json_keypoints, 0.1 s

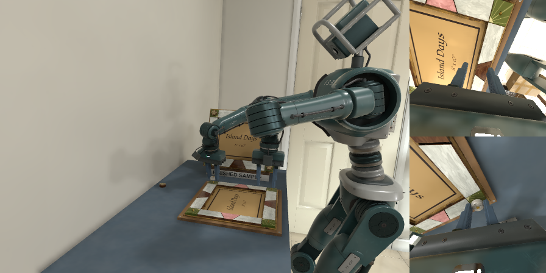R 527 -18 49, -7 -23 -97, 95 -30 1, 27. L 304 94 84, 1 1 -100, -100 0 -1, 44. Base. Camera 278 1117 430, 25 -95 -18, -97 -26 4
{"right": {"points": [534.8, 9.7, 165.0, 504.4, -11.0, 48.4, 549.2, -25.1, 48.7]}, "left": {"points": [303.0, 93.4, 203.8, 272.3, 94.5, 83.5, 336.2, 94.4, 84.1]}, "base": [0.0, 0.0, 0.000]}

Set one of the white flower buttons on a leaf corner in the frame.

{"right": {"points": [534.5, 8.7, 157.1, 507.9, -13.0, 40.5, 544.1, -24.5, 40.6]}, "left": {"points": [303.0, 93.3, 203.8, 272.4, 94.4, 83.5, 336.2, 94.3, 84.1]}, "base": [0.2, 0.2, 0.000]}
